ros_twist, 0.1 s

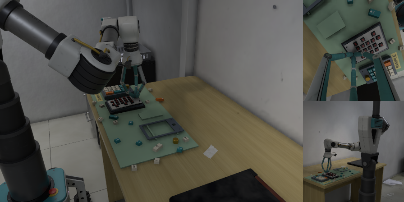R 508 -35 47, 3 1 -100, -51 86 -1, 2, tips 0 -8 198, 5 3 199, -7 4 199. Base. Camera 222 -960 528, 32 82 -47, 93 -37 -2

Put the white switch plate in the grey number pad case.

twist: {linear: {x: 0.014, y: -0.003, z: -0.023}, angular: {x: -0.02, y: 0.20, z: -0.01}}
gripper: {position: 0.004}
thumb: {thumb_x: 0.000, thumb_y: 0.000, thumb_z: 0.000}
index: {index_x: -0.009, index_y: 0.014, index_z: -0.001}
middle: {middle_x: -0.017, middle_y: -0.009, middle_z: 0.010}
cmd_vel: {linear: {x: 0.000, y: 0.000}, angular: {z: 0.00}}
